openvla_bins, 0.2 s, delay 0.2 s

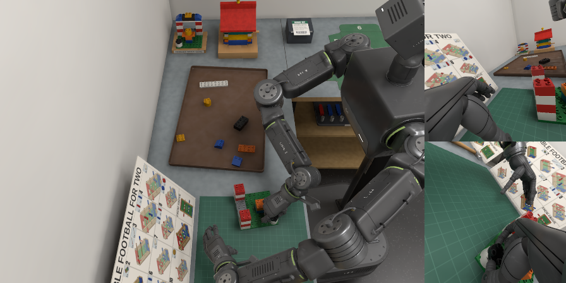R 200 255 1142, 3 60 80, -92 34 -21, 15, tips 13 19 91, 15 56 90, 5 38 53, -8 36 48, -18 35 43. L 38 301 1063, 24 5 97, 68 71 -21, 81, tips 13 10 103, 18 -89 104, 3 -90 105, -11 -90 102, -24 -88 86. Base. Camera 1093, -5 -61 -79

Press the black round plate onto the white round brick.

128 128 129 128 128 128 1 130 129 128 128 128 128 128 128 128 128 128 128 128 128 128 128 128 128 128 128 128 255 128 128 128 128 128 128 128 128 128 128 128 128 128 128 128 128 128 128
